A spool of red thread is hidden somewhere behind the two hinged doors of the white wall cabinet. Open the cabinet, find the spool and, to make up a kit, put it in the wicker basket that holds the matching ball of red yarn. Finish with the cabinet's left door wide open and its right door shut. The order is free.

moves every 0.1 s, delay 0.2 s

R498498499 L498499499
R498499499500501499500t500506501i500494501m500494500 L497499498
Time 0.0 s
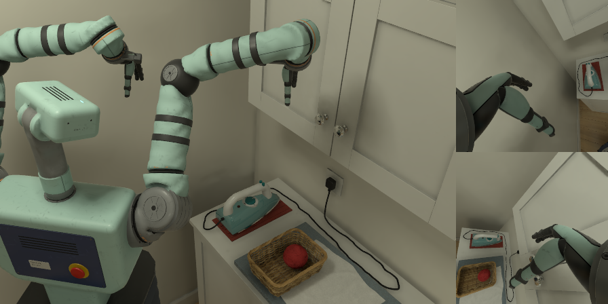C536 R538634501500600500517500598080t513490603i518589604m503590605e471618488 L435640523500600500483500402081t513510603i518411604m503411605e357610497

R498500500501502497500t500511501i500489501m500488500 L494498496500499499500
R498502502501504494500t500511501i500488501m500488500 L490497493500498499500
R498503502501506491500t500512500i500489500m500488500 L486498491499497499500
R498505504501508489500t500509500i500494500 L482497489499496499500
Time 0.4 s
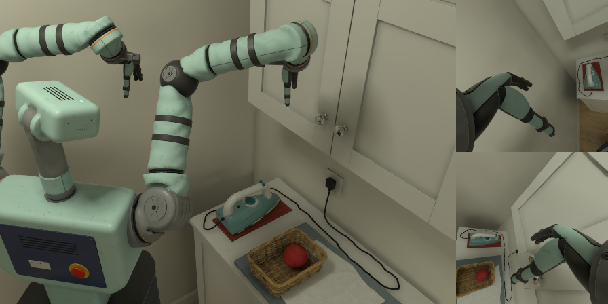C536 R538634501503600501520499598071t513497605i518581606m503582605e470619489 L434640522501600500484500401081t513510603i518411604m503411605e356610497

R498507505501509487500t500508500i500495500m500497500 L479497486499496498500
R499508505502510486500t500502500i500499500m500498500 L480497486498496498500
R499508505502510486500t500503500i500496500m500496500 L482497488498496499500
R500509506502510485500t500509500i500494500 L487498491499497500500
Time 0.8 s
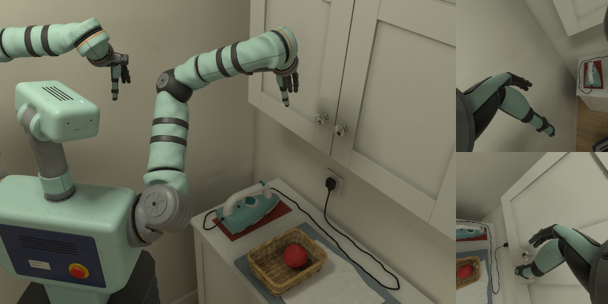C536 R538637503521598501531492595052t513508605i518572606m503573605e466629499 L427639517503600499489499401081t513510603i518411604m503411605e350608495

R501509506502510485500t501521497i500487499m500493499 L491498493500498500500
R501509505502509486500t500501500i500499500m500499500 L495498495
R501510504502508485500t500494500
R501511504502506484500m500501500
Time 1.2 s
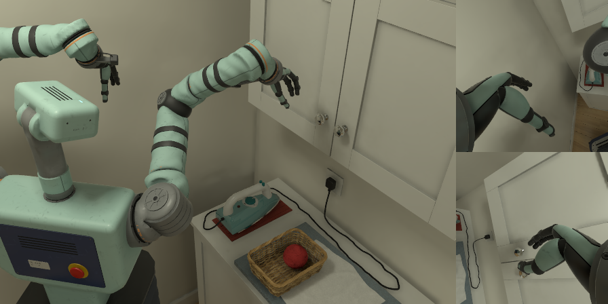C536 R539642506543590500542480588033t513520604i518563605m503568605e464648510 L422639514505600498493498400081t513510603i518411604m503411605e345608494

R502512504501504484500
R502512504501504483500
R502512503502503483500e517562500
R503513503502503483500e526565493
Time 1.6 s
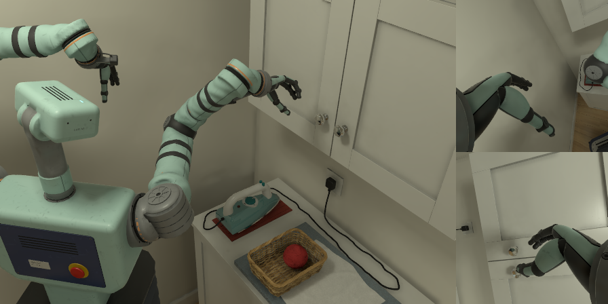C536 R541646508562579498544468584045t513511604i518568606m503568605e465670515 L422639513504600498493498400081t513510603i518411604m503411605e344607494

R504513503502503483500e531567485
R504514503502502483500e534566476
R504514503501502482500e535563468
R504513503501503482500e530558463
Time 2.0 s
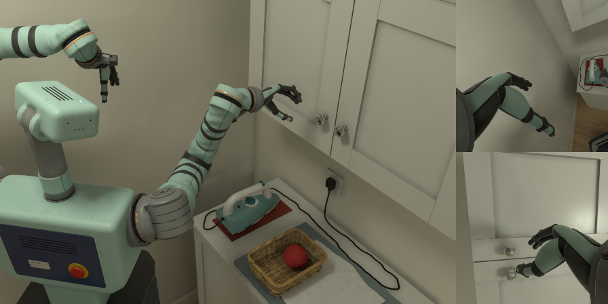C536 R543652511582557496536453580045t513510604i518568606m503568605e475698512 L422639513504600498493498400081t513510603i518411604m503411605e344608493

R503513504502503483500e520551462
R503513504502502483500
R503513503502502482500
R503512502501501482500
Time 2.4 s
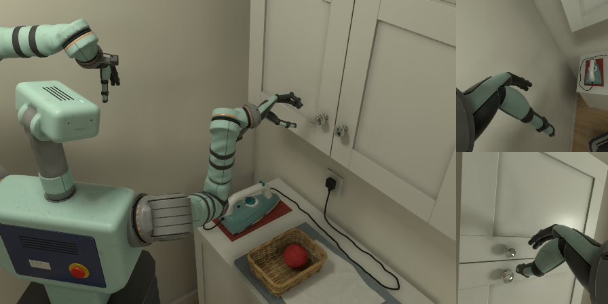C536 R545658513594533493525443578046t513510604i518568606m503568605e487723497 L422639513504600498493498400081t513510603i518411604m503411605e344607493

R502511502499499483500
R502510500497497485500
R502508498495495486500
R501507496492493487500
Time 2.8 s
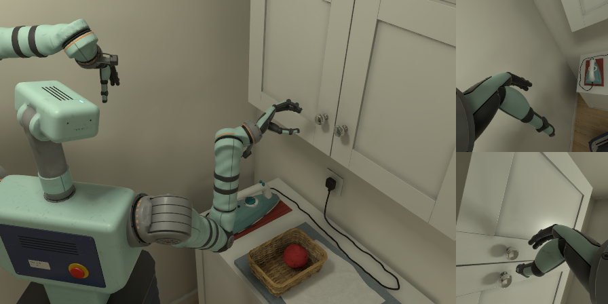C536 R546663515600507494509438578046t513510604i518568606m503568605e491739479 L422639513504600498493498400081t513510603i518411604m503411605e344607494

R500506495491491487500
R500505495491491487500
R500505496491491488500
R501506496490491488500e527492447
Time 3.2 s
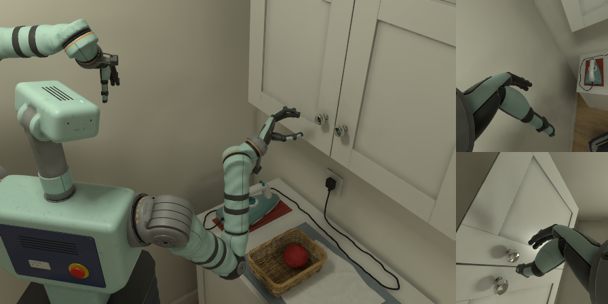C536 R547666514599487506488448584046t513510604i518568606m503568605e500745460 L422639513504600498493498400081t513510603i518411604m503411605e344607494

R501505495490491488500e530485442
R500504495491491489500e527480445
R499504496493492491500e522478453
R499502497494494493500e516480465
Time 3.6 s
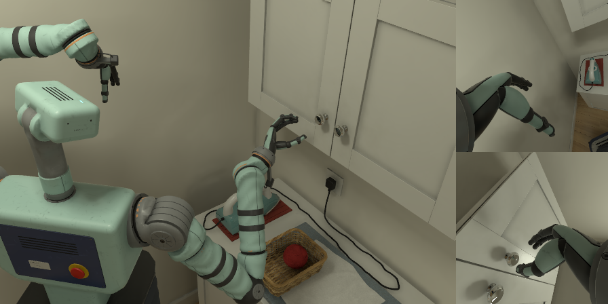C536 R548669513593471522468464588046t513510604i518568606m503568605e511743437 L422639513504600498493498400081t513510603i518411604m503411605e344608494

R499501499496496495500e510485477
R499500500498498497500
hold
hold
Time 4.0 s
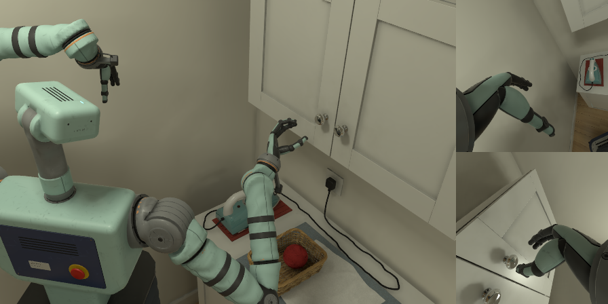C536 R548670512588464532458475587046t513510604i518568606m503568605e519734421 L422639513504600498493498400081t513510603i518411604m503411605e344608494

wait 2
R498498499
hold
L497498499
L497497499
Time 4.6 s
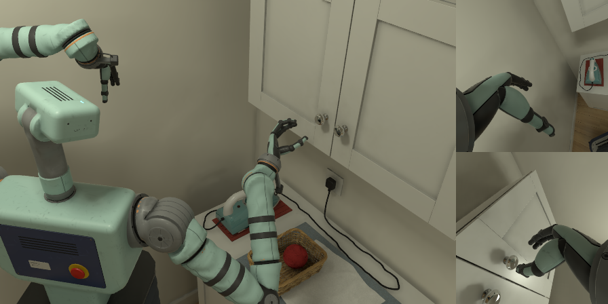C536 R548670513588464532458475587046t513510604i518568606m503568605e519734420 L422639513504600498493498400081t513510603i518411604m503411605e344608494

hold
L498499499
hold
R499498499t500501500
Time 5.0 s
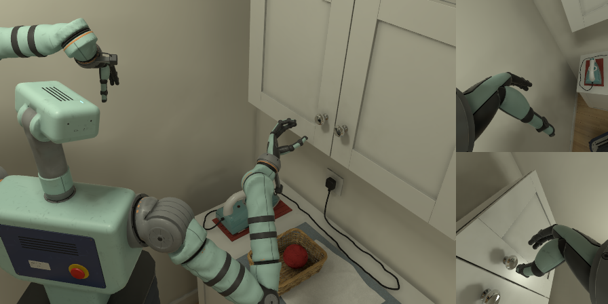C536 R548670513588464532458475587046t513510604i518568606m503568605e519734420 L422638513504600498493498400081t513510603i518411604m503411605e344607493

R502497500500500499500
R505496501499499499500e507491495
R509494503499499499500e512483493
R513491504499499499500e515479494
R517490506499499498500e516476494
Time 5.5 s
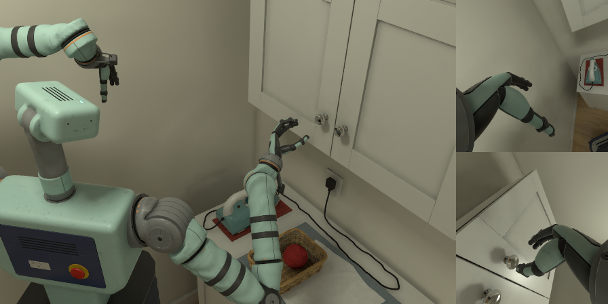C536 R549670513587464533457476587045t513511604i518568606m503568605e521732419 L421638513504600498493498400081t513510603i518411604m503411605e344607493

R520490507498499498500e515478497
R519490506498499498500e511482500
R516491505e510483499
R511492504499499499500
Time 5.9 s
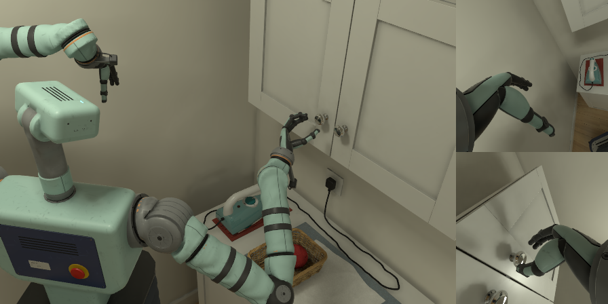C536 R557666516586462535455479587045t513511604i518568606m503568605e527722417 L422638513504600498493498400081t513510603i518411604m503411605e344607493

R506495502
R502496500
hold
hold
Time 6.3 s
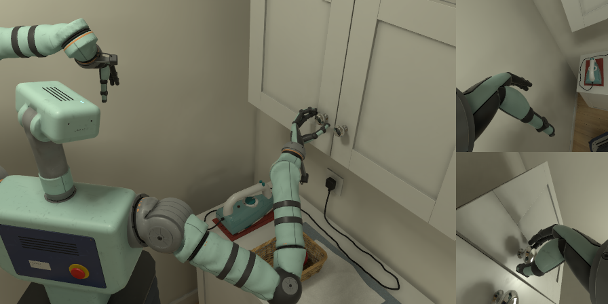C536 R563664518585461537454481586045t513511604i518568606m503568605e531716417 L422638513504600498493498400081t513510603i518411604m503411605e344608493

hold
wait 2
R497498500
R497497499
hold
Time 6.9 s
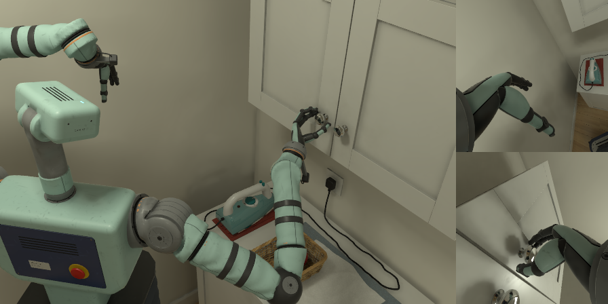C536 R563664518585461537454481587045t513511604i518568606m503568605e531716417 L422638513504600498493498400081t513510603i518411604m503411605e344607493

hold
Rt500502500i500498500m500499500
Rt500507500i500493500m500493500
Rt500512500i500488500m500488500
Rt500512500i500488500m500489500
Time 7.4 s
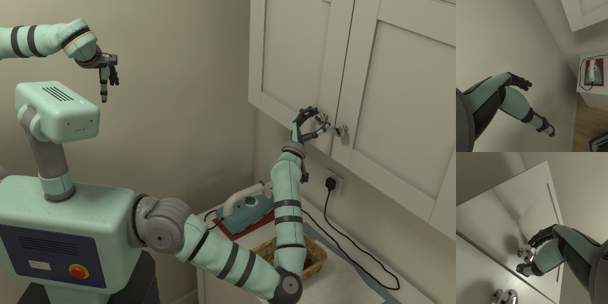C536 R563663518585461537454481587043t513512604i518567606m503568605e531716417 L422638513504600498493498400081t513510603i518411604m503411605e344607493

Rt500502499i500498499m500501500
Rt501509497i500497498m500502499
Rt502519494i499490496m500497498
Rt502524493i499486496m500494498
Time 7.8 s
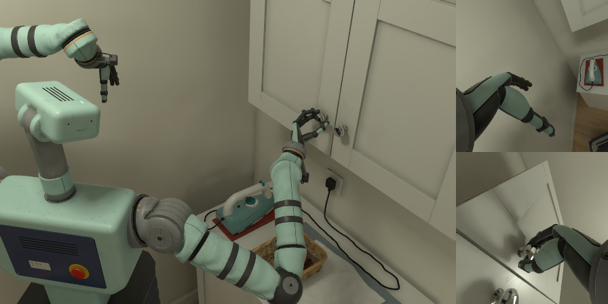C536 R563663518585461537454481587029t513518605i518558605m503560605e531716417 L422638513504600498493498400081t513510603i518411604m503411605e344607493

Rt502525491i499486495m500494498
R495498500i500487496
R492498499500502499500t503527490i500484495m500491498
R486498497501505499500
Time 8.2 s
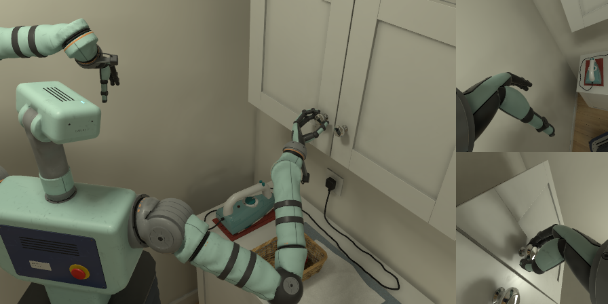C536 R564663518585461536454481587023t513521604i517555604m503559604e531716417 L422638513504600498493498400081t513510603i518411604m503411605e344608493

R480498494502506498500
R472498491503509496500e492516506
R463498488503513495500
R457498487504515495500t503528489i498488496m501492497
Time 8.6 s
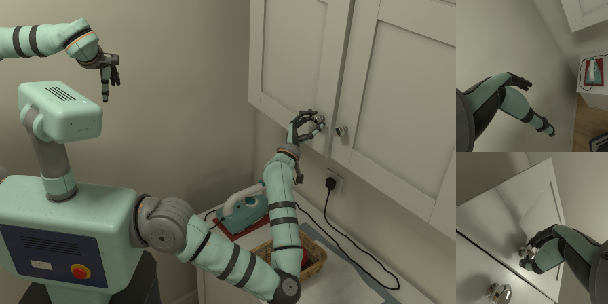C536 R560664516587459528462480590023t513521604i519554604m503558605e530719418 L422639513504600498493498400081t513510603i518411604m503411605e343608493

R454498488504516494500
R454498491504516494500t503528490i499491497
R457498494504516494500
R459499497504516494500e476525538
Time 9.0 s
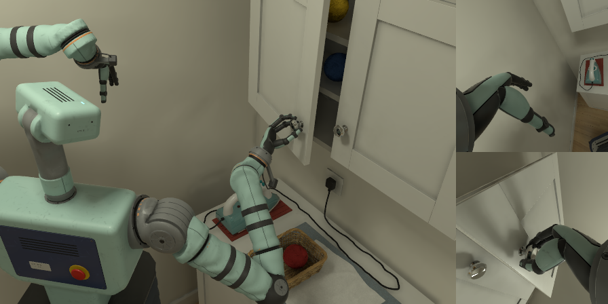C536 R545663509588452508479477595021t512521604i518552603m503558604e525729426 L421638512504600498493498400081t513510603i518411604m503411605e343608493

R460499499503516493500e482515536
R458499501502516493500e470520537
R455499502502516493500e457525539
R452499505502516492500e455520535
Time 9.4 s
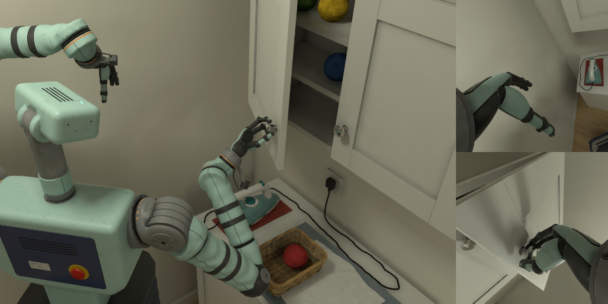C536 R525664505580444481504473596021t512520604i518551603m503558604e515739442 L422638512504600498493498400081t513510603i518411604m503411605e344607493

R452499507501517491500t504528489i499493498
R453499510500517491500
R453499512499517491500
R453499515498517491500
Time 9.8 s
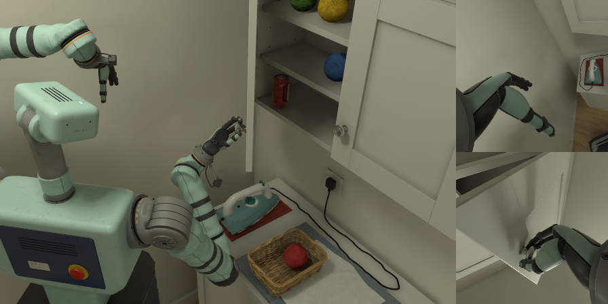C536 R505664505566436461524469592021t512520604i518551603m504558604e495749457 L421638512504600498493498400081t513510603i518411604m503411605e344607493

R454499518498516491500e483493526
R454499521497516491500t504527490i500494498e497486530
R456499524496516492500e499483532
R457499526494516492500e497482532
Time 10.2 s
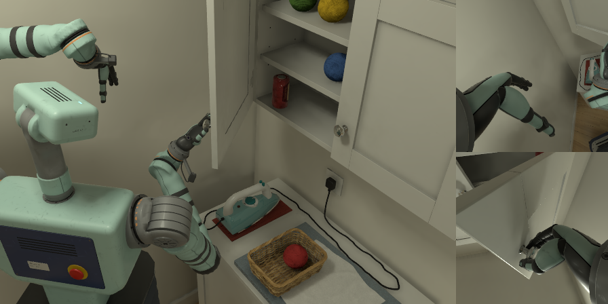C536 R483663510546428449543467584021t513521604i517551604m504558605e482749468 L421638512504600498493498400081t513510603i518411604m503411605e344607493

R459499529493516493500e496480532
R461500531493516493500t502526490m500491496e494478532
R463500533492516494500e490477530
R465500535492516495500t501523492m500490496e480481525
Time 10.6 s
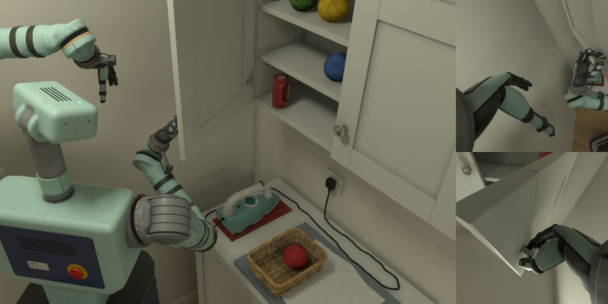C536 R463663521525419447559469575019t514522604i517550603m503558605e480741482 L421638513504600498493498400081t513510603i518411604m503411605e344607493

R467500536491516496500t500520492i500488496m501490497
R470500537490516497500
R471500538489516498500m501490497
R473500540489515499500t499517493i499490496e473473522
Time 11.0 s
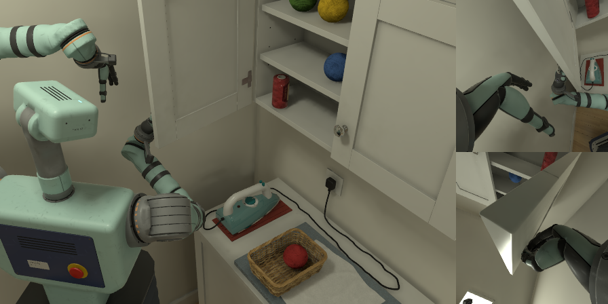C536 R446663536507412453574473562010t516530602i518549603m503557605e471733493 L421638513504600498493498400081t513510603i518411604m503411605e344607493

R476500541489515500500t499514495i499492497m500490497e478464525
R480500538489514501500t499510497i499494498m500492497e477461522
R484499533490512502500t499507498i500496499m500493497e474461517
R488499525492509502500t499504499i500498499e474465512
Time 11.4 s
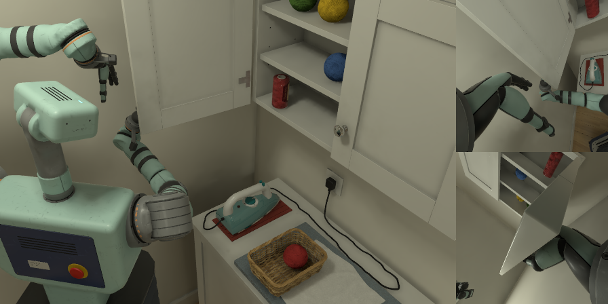C536 R434663555496406467586480547010t515530602i518549604m503558606e458721502 L421638513504600498493498400081t513510603i518411604m503411605e344607493

R492499516494506501500t499501500i500499500m501494498e478475508
R495499508496503501500t500498501i500501500m501495498e486485503
R498500502498501501500
Rt499500500
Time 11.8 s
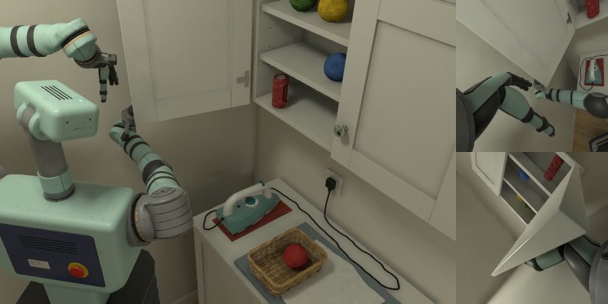C536 R430663566495403477592486537012t514530603i518550604m503559606e447706508 L421638513504600498493498400081t513510603i518411604m503411605e344607493

R499500498
Rt499496501i500503501m500495498
R500499499500500500500m500494498
Ri500503501m500493498
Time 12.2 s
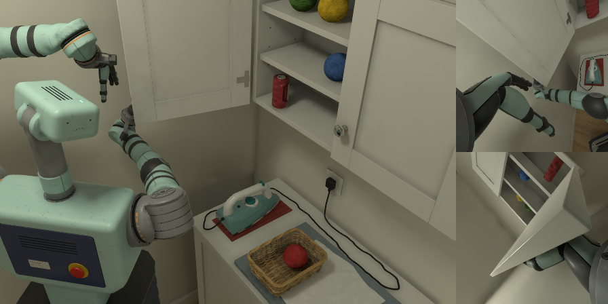C536 R429663566495403478592487537013t513529603i518551604m504559606e446704508 L421638513504600498493498400081t513510603i518411604m503411605e344607493

R499499498m500492498
Rm500492498
Rm500491497
Rt500494500i500506500m500497497
Rt500488500i500511500m500504497
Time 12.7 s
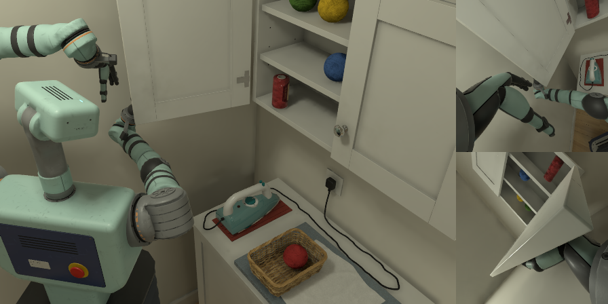C536 R430663566495403478592487537018t513525604i518554605m503558606e446704508 L421638513504600498493498400081t513510603i518411604m503411605e344607493

Rt500483500i500516500m500509497
Rt500481500i500518500m500516498
Rt500481500i500518500m501523499
Rt500485500i500513500m501519501
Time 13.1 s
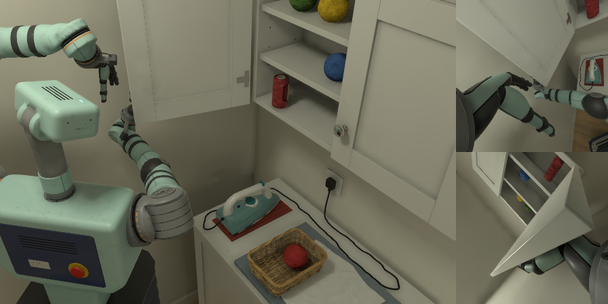C536 R429663566495403478592487537035t513515604i518564605m503562604e446704508 L421638513504600498493498400081t513510603i518411604m503411605e344607493

Ri500508500m500511501
Rm500503501
hold
hold
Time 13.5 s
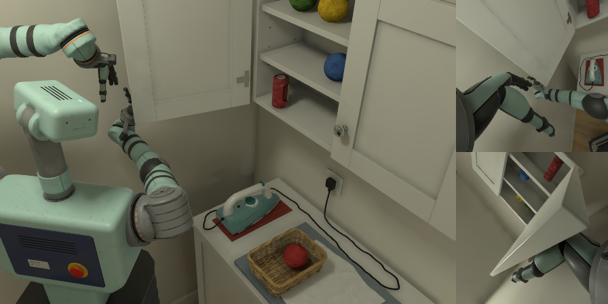C536 R429663566495403478592487537074t513496604i518582605m504584605e446704508 L421638513504600498493498400081t513510603i518411604m503411605e344607493

R500501499499500500500
R500505502497500499500
R499511506494501498500
R498518511491502496500e495497500
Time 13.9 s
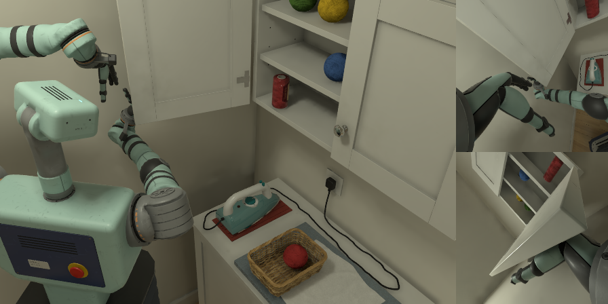C536 R429664566495402478592487537076t513495604i518583605m504584605e446704508 L421638513504600498493498400081t513510603i518411604m503411605e344607493

R499523514488502495500e498499500
R504527514485504495500e504508498
R509530513483505496500e512519495
R516531509483506497500
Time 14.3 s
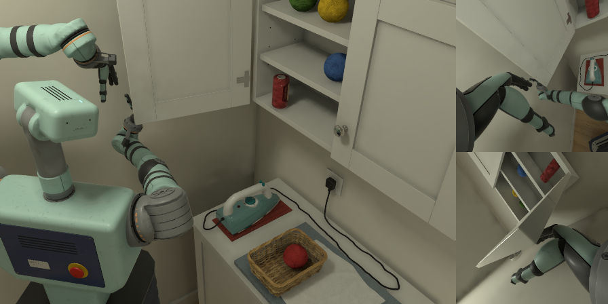C536 R428673573488401495592487536076t513495604i518583605m504584605e445705508 L421638513504600498493498400081t513510603i518411604m503411605e344607493

R521531506484508497500
R524530504484508497500
R526529503484508497500
R526528502484508498500
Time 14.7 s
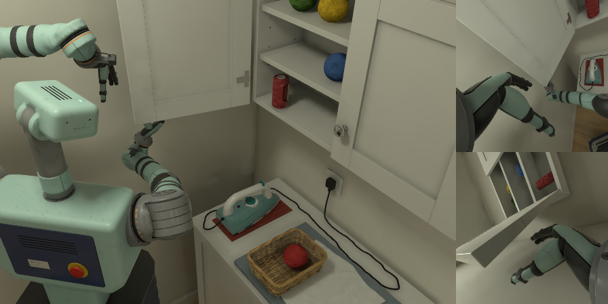C536 R435688578484404522595490529076t513495604i518583605m504584605e453715505 L421638513504600498493498400081t513510603i518411604m503411605e344607493

R526524500484508499500
R527517497484508499500
R528510494484508500500
R530504491483507501500e532518480
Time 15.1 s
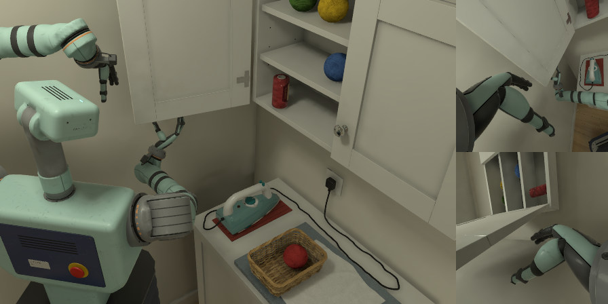C536 R447700581485413547598494519076t513495604i518583605m504584605e465727498 L421638513504600498493498400081t513510603i518411604m503411605e344607493

R531499488483507502500e532516478
R530496487484506502500
R529495487484506502500
R529495487484507502500
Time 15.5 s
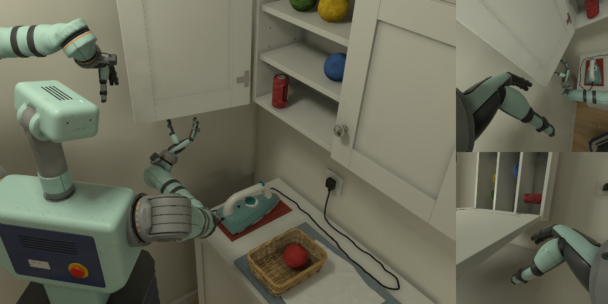C536 R461703578493429570600499509076t513495604i518583605m504584605e479735489 L421638513504600498493498400081t513510603i518411604m503411605e344607493

R529495488484507502500
R529495488484507502500
R530495488483507502500e512504486
R530495489483507502500
